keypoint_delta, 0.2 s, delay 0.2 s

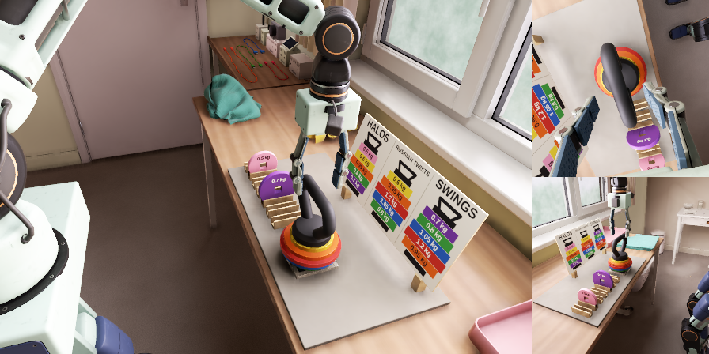R 111 437 583, 1 100 0, -96 1 -26, 70. Base. Camera 1421, 1 59 80, 100 -2 0

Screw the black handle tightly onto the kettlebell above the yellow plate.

R457433486499500500499499500
